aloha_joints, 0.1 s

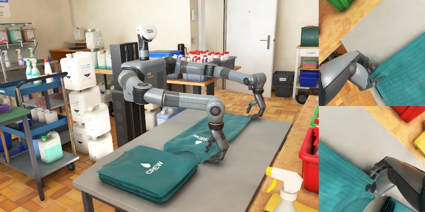R joints 69 53 -67 60 85 -83 20, 650 -336 40, -58 0 -81, 81 0 -58, 25, tips 17 25 124, 25 67 125, 6 67 125, -14 67 121. L joints 68 48 -62 65 81 -86 28, 653 261 39, -58 0 -81, -81 1 58, 26, tips 17 -25 124, 25 -68 125, 6 -68 125, -14 -67 121. Torso joints 531. Base. Camera 1086 -1320 597, -55 78 -29, 82 57 -6
[1.183, 0.831, -1.090, 1.129, 1.406, -1.493, 0.497, 0.27, 0.017, -0.025, 0.124, 0.025, -0.068, 0.125, 0.006, -0.068, 0.125, -0.014, -0.067, 0.121, 1.202, 0.923, -1.161, 1.048, 1.491, -1.452, 0.353, 0.26, 0.017, 0.025, 0.124, 0.025, 0.067, 0.125, 0.006, 0.067, 0.125, -0.014, 0.067, 0.121, 0.531, 0.000, 0.000, 0.000]

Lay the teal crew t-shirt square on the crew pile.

[1.195, 0.814, -1.088, 1.091, 1.400, -1.482, 0.478, 0.32, 0.017, -0.024, 0.124, 0.025, -0.069, 0.125, 0.006, -0.069, 0.125, -0.014, -0.069, 0.121, 1.210, 0.912, -1.158, 1.027, 1.482, -1.440, 0.345, 0.30, 0.017, 0.025, 0.123, 0.025, 0.068, 0.125, 0.006, 0.068, 0.125, -0.014, 0.069, 0.121, 0.531, 0.000, 0.000, 0.000]
